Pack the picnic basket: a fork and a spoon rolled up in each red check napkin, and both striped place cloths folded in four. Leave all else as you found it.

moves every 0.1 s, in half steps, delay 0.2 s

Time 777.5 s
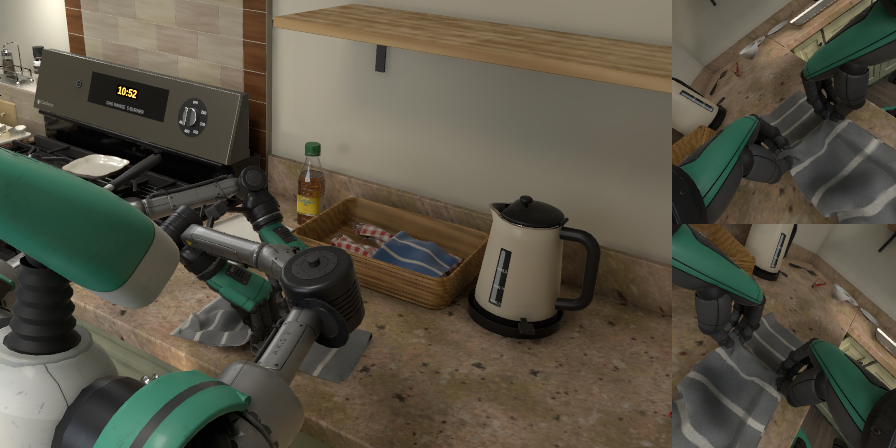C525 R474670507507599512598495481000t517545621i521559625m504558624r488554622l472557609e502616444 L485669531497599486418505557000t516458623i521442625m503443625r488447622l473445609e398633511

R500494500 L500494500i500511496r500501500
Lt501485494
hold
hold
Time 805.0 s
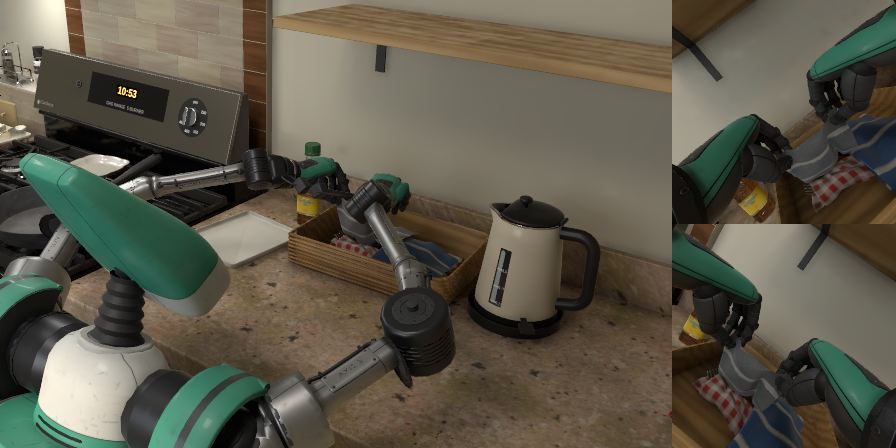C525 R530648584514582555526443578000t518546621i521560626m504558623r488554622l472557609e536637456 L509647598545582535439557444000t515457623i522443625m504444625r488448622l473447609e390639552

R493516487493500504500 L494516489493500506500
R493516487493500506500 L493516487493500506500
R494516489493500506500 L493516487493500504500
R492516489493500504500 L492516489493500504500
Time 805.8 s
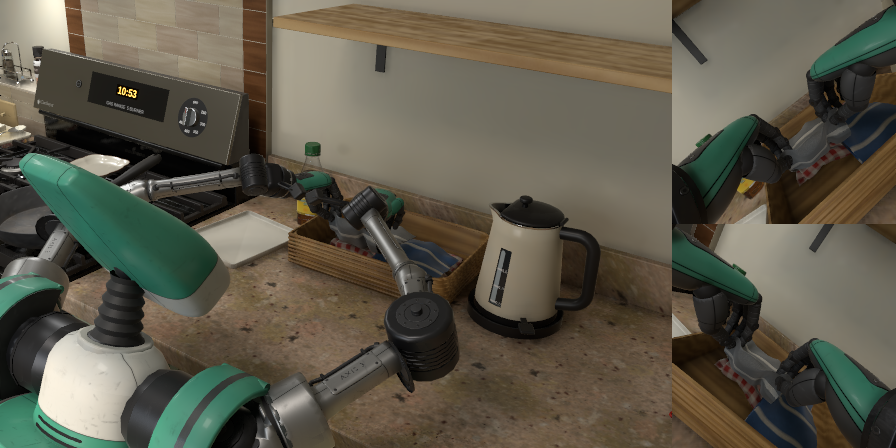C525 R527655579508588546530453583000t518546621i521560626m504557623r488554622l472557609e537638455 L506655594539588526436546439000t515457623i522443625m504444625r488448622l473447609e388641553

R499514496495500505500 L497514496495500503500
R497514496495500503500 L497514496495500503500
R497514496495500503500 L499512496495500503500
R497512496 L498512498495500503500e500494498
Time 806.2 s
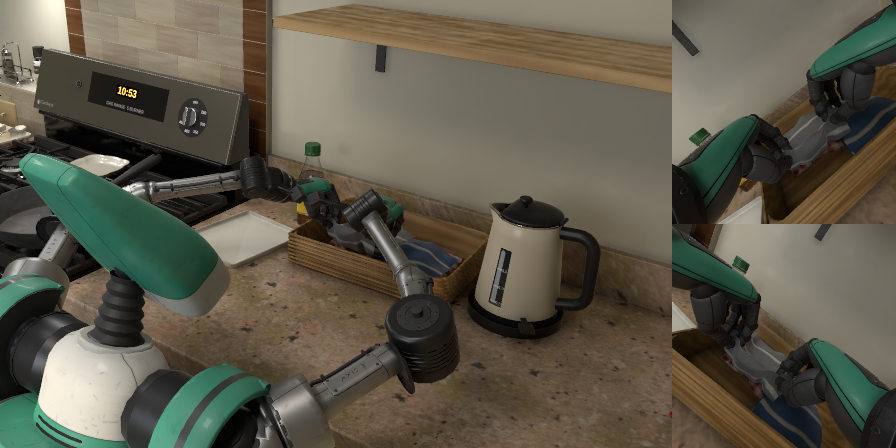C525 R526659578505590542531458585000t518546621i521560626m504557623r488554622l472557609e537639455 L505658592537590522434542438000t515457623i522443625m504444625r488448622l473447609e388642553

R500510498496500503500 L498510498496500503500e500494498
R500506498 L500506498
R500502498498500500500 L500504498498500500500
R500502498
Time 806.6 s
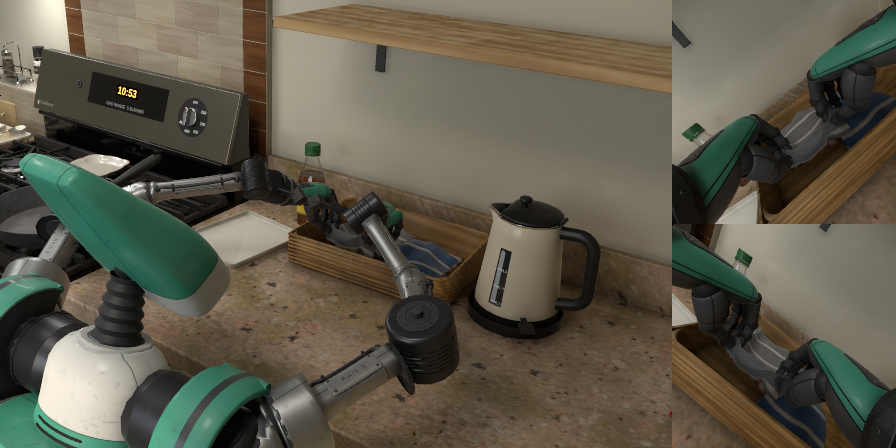C525 R526661578503592540532461586000t518546621i521560626m504557623r488554622l472557609e537640455 L505661592535592520433539436000t515457623i522443625m504444625r488448622l473447609e388641553

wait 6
L500498498
R498498498t500515493i499485494m500498499 Lt502487495i498510497l500499500
R498496498t499511496i499487496m500499500 Lt501495498i499506498m500502499r500497500l500497500
Rt499509496i499488496 L498496498t500506501i499499500m500497500r500492500l499492500
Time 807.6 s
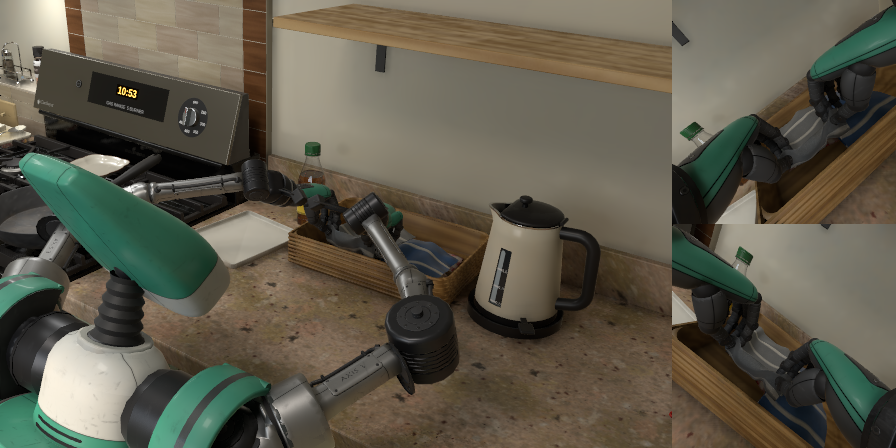C525 R526662578504592539532462587000t518546621i521560626m504557623r488554622l472557609e537640455 L505661592535592519433538436000t515457623i522443625m504444625r488448622l473447609e388641553

R500496498t498501500i500493498m500500501r500503500l500503500 Lt500509502i500497500m500495500l500494500
R500496498t498489502i500501499m500504501r500508500l500506500 L497496496t500511502i500495500m500493501r500492500l500493500
R498494498t497485503i500504500m500505502l500508500 L499496496t500509501i500494500m500494500r500494500l500494500
R497494496t498485502i500505500m500505501r500506500l500507500 L500494498t500505500l500494500
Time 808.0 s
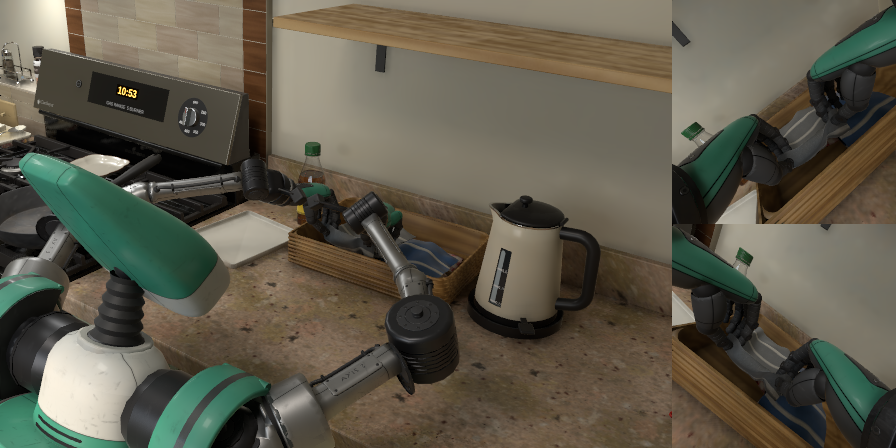C525 R526661578504592539532462587000t517544622i521559626m504558624r488556622l472558609e537640455 L505661592535592519433538436008t515464624i521441625m504441625r488441622l473440609e388641553

Rt499490501i500506500m500505500r500506500l501507500 L500494498t500504500i500496500m500496500r500495500l500494500
R500496498 Lt500503500i500497500
R500496498t500495500i500505500m500506500r500506500l500505500 L498496498t500505500i500495500m500495500r500495500l500495500
R498494498t500497500m500504500 L497494496r500496500
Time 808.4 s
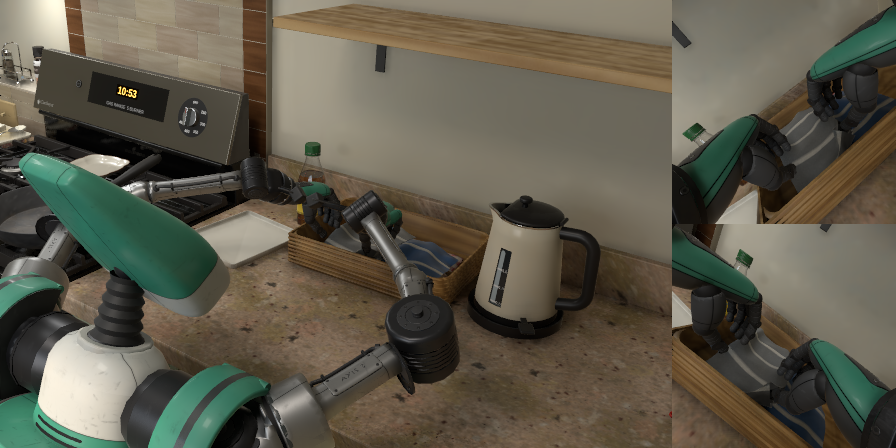C525 R526661577504592539532462587021t515528624i521565625m504565625r488565622l473568609e537639455 L504660591535592519433538436021t515471625i521435625m504435625r488435622l473432609e388641553

R497492496t500495500i500505500m500505500r500505500l500505500 L497490496t500505500i500495500m500495500r500495500l500495500
R497486495 L497486495
R496480493t500496500i500504500m500504500r500504500l500504500 L496482493t500504500i500496500m500496500r500496500l500496500
R494476491t500496500i500504500m500504500r500504500l500504500 L494476491t500504500i500496500m500496500r500497500l500497500
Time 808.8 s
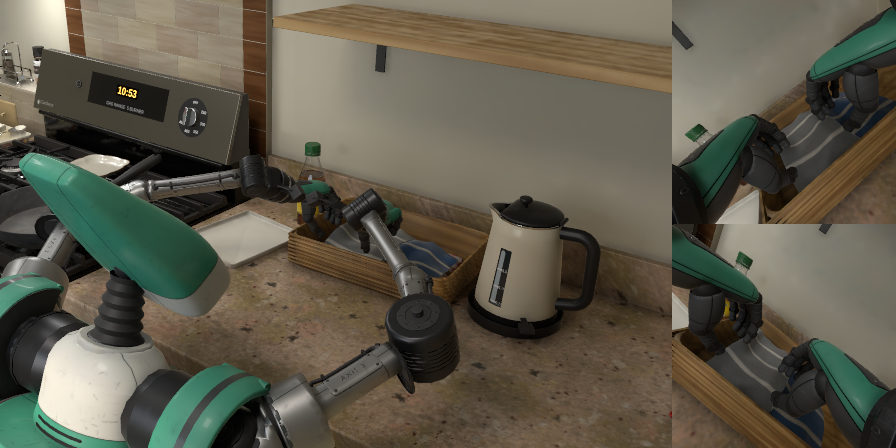C525 R525659577504592539532462587031t515524624i521570625m504570625r488571622l473573609e537639455 L504659591535592519433538436032t515476625i521430625m504430625r488429622l473427609e387641553

R494472489 L492472489r500497500l500497500
R495468485t500496500i500504500m500504500r500503500l500504500 L489468488t500504500i500497500m500497500r500497500l500497500
R494462481 L487462486m500498500r500497500l500497500
R495460475t501495500i500504500m500504500r500504500l500504500e500480482 L481458486t500505500i500496500m500496500r500496500l500496500
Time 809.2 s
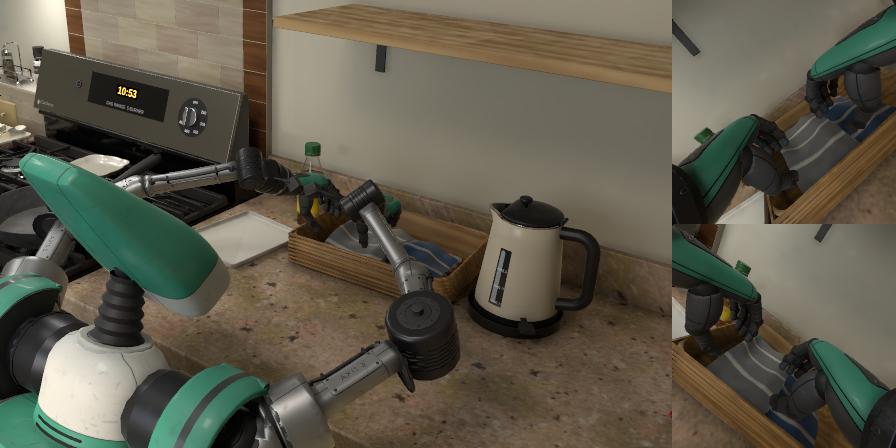C525 R524654575504592539532462587040t514519624i521575625m504575625r488575622l473577610e537637454 L503654589535592519433538436040t515480625i521425625m504425625r488425622l473423609e387639552

R496456470e501480477 L472456485l500496500
R499454465t500495500i500504500m500504500r500505500l500504500e501480477 L469452486t500504500i500496500m500496500r500496500l500496500
R499452465i500504500m500504500r500504500l500503500 L470454484t500504500i500496500m500496500r500496500l500496500
R499452465t500496500i500504500m500504500r500504500l500504500 L470456484t500504500i500496500m500496500r500496500l500497500e478480490
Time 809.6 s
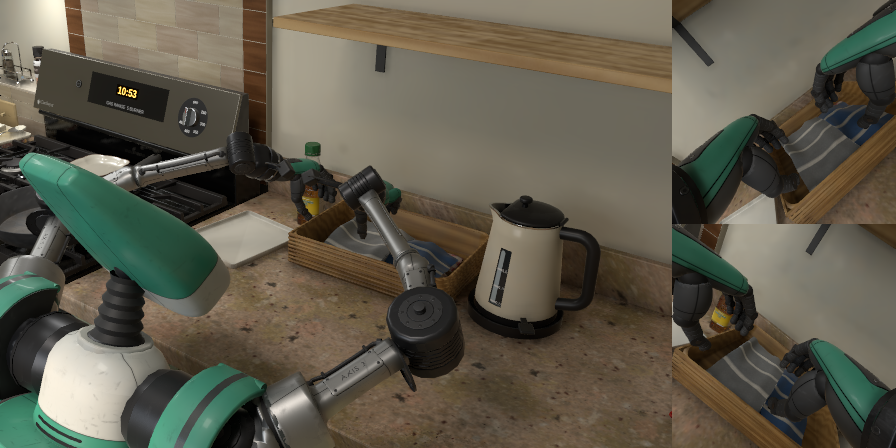C525 R523646569504592540532461587049t515515624i521579625m504579625r488579622l472582610e537633450 L498645586535592519434539436049t515485625i521421625m504421625r488421622l473418609e384636551

R499460465t500496500i500504500m500504500r500504500l500503500 L468460484t500505500i500495500m500495500r500495500
R497468466t500496500i500504500m500504500r500504500l500504500 L468466484l500497500
R497474466t500495500i500505500m500505500r500505500l501501500 L470474484t501505500i500495500m500495500r500495500l500496500
R499478465t500496500l501502499 L470480484r500496500l500498500
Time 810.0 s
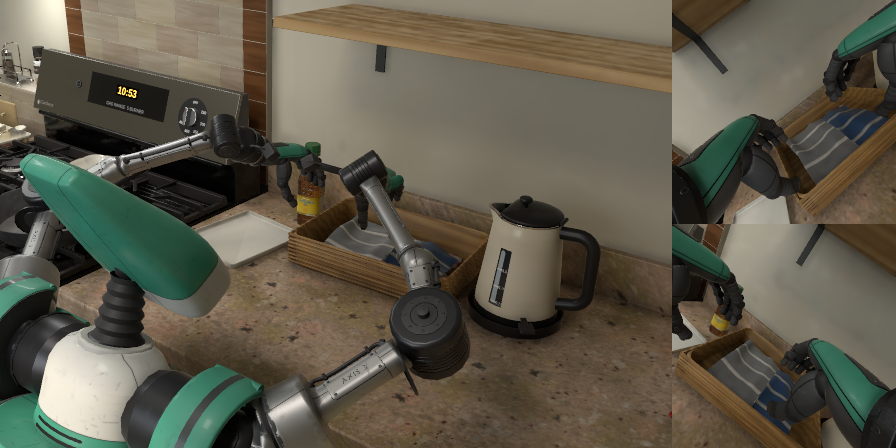C525 R523637562504592540532461587059t515510624i521584625m504584625r488585622l472587610e538630445 L491636583535592519434538436059t514490625i521416625m504416625r488415622l473414609e379633550

R497484466t500495500i500505500m500505500r500505500l500505498 L470482484t500506500i500495500m500495500r500495500l500498500
R497486466t500496500i500504500l500505499 L472484483i500496500r500496500l500496499
R497484468t500494500i500506500m500505500r500506500l499506498 L472484483t500506500i500494500m500494500r500495500l500494498
R497484468i500504500m500504500 L472484483r500496500l500495498
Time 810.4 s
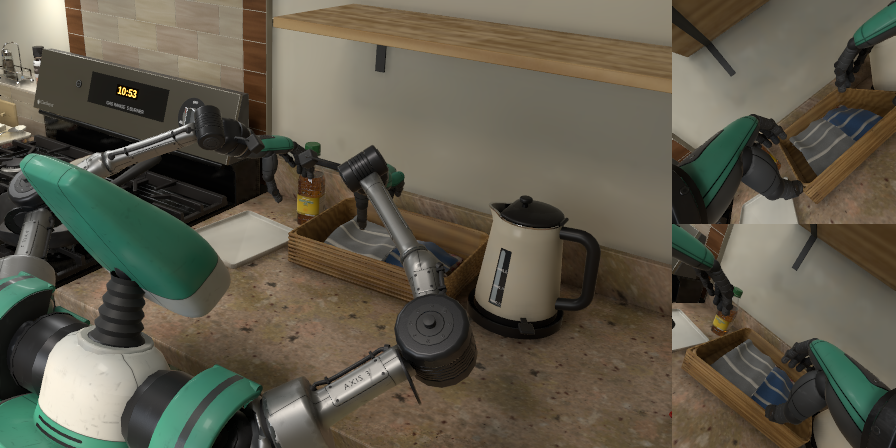C525 R522633554504592540532461587070t515504625i521590625m504590625r488590622l473591608e539630440 L485632579535592519433538436070t515496625i521411625m504411625r487410622l473410609e374632549

R499484467t500494500i500505500m500506500r500506500l500505498 L471484486t500506500i500495500m501494500r500494500l499495498
R497484466i500504500 L470484484i500496500m501495500l499496498
R497484466t500495500i500505500m500506500r500505500l500506497 L470484484t500505500i500495500m500495500r500495500l500495498e476494491
R497484466t500496500i500504500r500504500 L470484484t500504500i500495500m500496500r500495500l500496498
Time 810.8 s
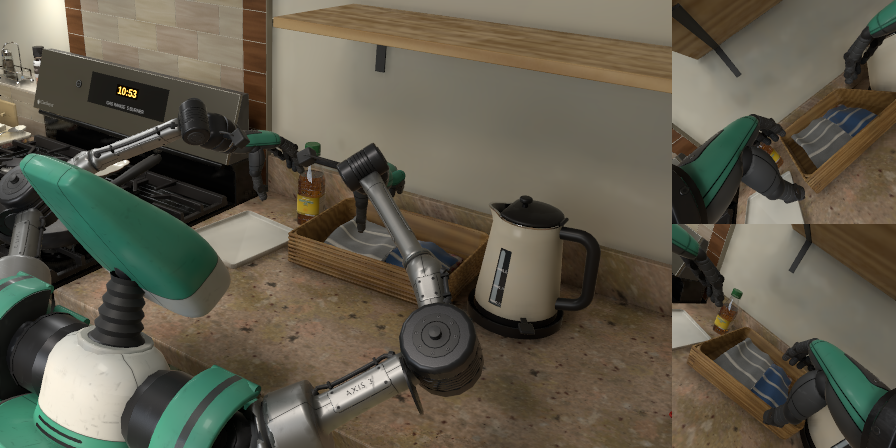C525 R522629548504592540532461587083t515498625i521596625m504596625r488597622l473596607e540630435 L479629576535592519433538436083t515502625i521404625m504404625r487403622l472403606e369632548

R497484468t500495499m500505500r500505500l499505498 L470484484t500505499i500495500m500495500r500495500l499494497
R498486470t500496499i500503500m500504500r500504500 L472486483t500504499i500496499m500495500r500495500
R498488472t500496499i500504499m500505500r500504500l499505497 L475488487t500504499i500497499m500495500r500496500l500496498
R499490478t501496499i500504499r500504499 L482490490t500503499r500497500
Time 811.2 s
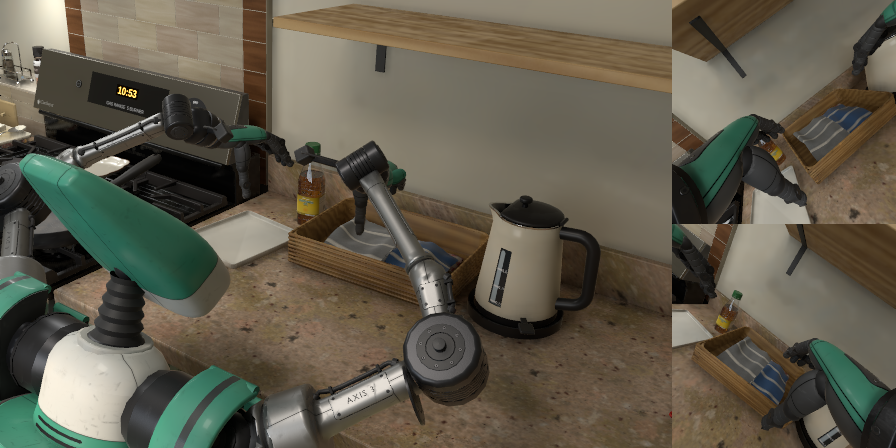C525 R521626540504592540532461587094t515492624i521601625m504602625r488603622l472601604e541630430 L472626573535592519433538436096t515508624i521397625m504398625r487397622l472399604e364632546

R499492486 L489492494l500498499
R498496492r500501500 L493496497i500497499
L498498498
hold
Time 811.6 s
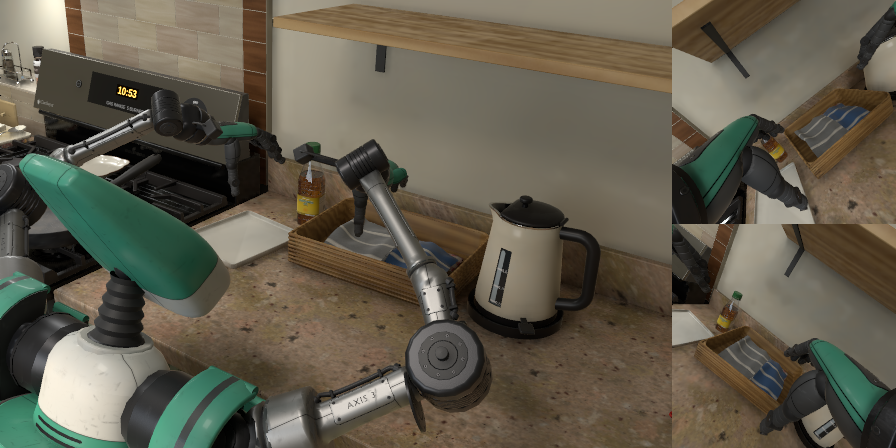C525 R521624536504592540532461587096t515488623i521605624m504606625r487607621l472604602e542630427 L469624571535592519433538436096t515512623i521397625m504394626r487393622l472396602e361632545

hold
hold
hold
hold
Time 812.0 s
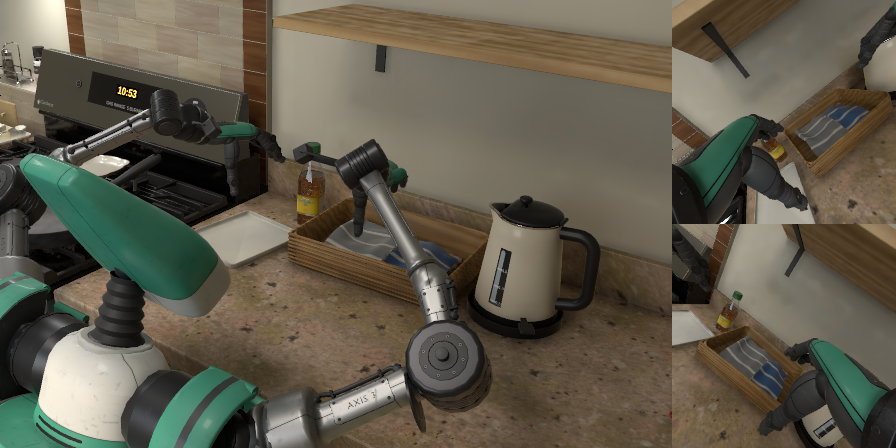C525 R521624536504592539532462587096t515487623i521606624m504606625r487607622l472604602e542630426 L469624571535592519433538436096t515512623i521395624m504394626r487393622l472396602e361632545

hold
hold
hold
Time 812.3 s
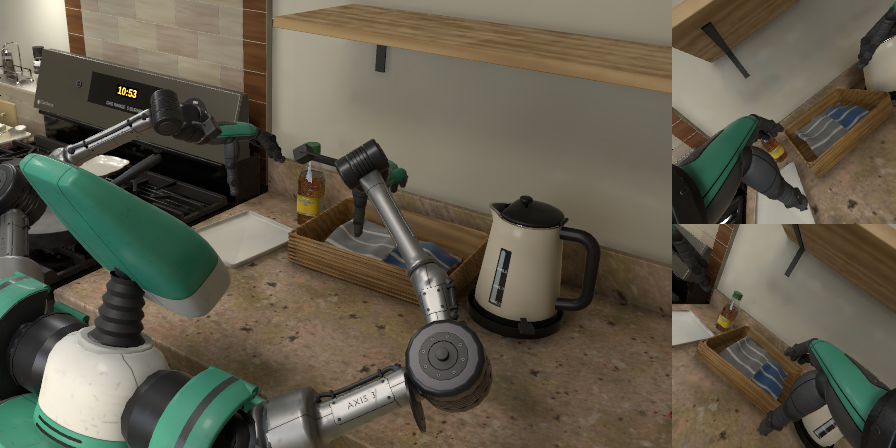C525 R521624536504592539532462587096t515487623i521606624m504606625r487607622l472604602e542630426 L469624571535592519433538436096t515512623i521395624m504394626r487393622l472396602e361632545

hold
hold
hold
hold
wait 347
done
